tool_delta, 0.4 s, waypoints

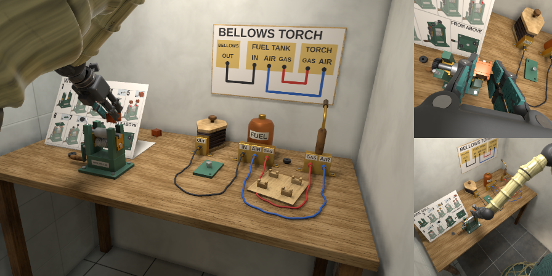R -302 251 936, 22 74 64, 94 0 -33, 31. Base. Camera 474, 1 34 94, 100 -3 0

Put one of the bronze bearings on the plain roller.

R493501507500500501491 B500500500
